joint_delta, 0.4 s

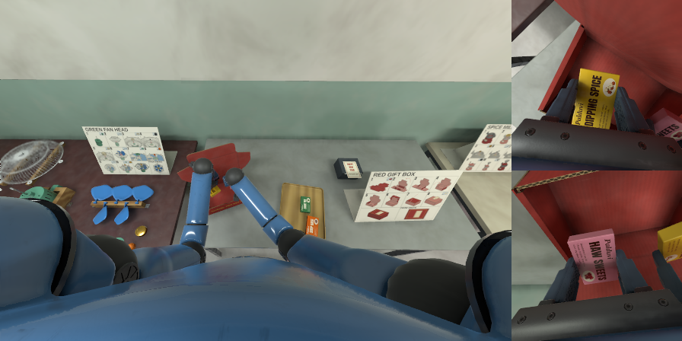R joints -43 20 76 -9 -70 20, 528 151 134, 43 19 -88, -41 91 0, 54. L joints 3 4 101 -7 -97 -140, 487 265 131, 13 13 -98, 71 -71 0, 54. Torso joints 777. Base. Camera 100 4 911, 54 4 -84, 7 -100 0

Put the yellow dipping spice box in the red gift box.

R503510387500605511490 L502503396505594506490 B500500500
